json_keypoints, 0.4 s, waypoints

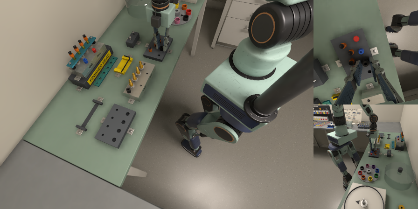R 386 86 907, 0 0 -100, -94 -34 0, 24. Camera -26 465 1430, 35 -27 -90, -68 -73 -5
{"arm": {"points": [385.9, 85.5, 1026.5, 407.1, 93.1, 906.6, 365.5, 78.1, 906.4]}}

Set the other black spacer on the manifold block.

{"arm": {"points": [385.8, 85.5, 1026.6, 395.8, 89.0, 906.6, 376.9, 82.2, 906.5]}}
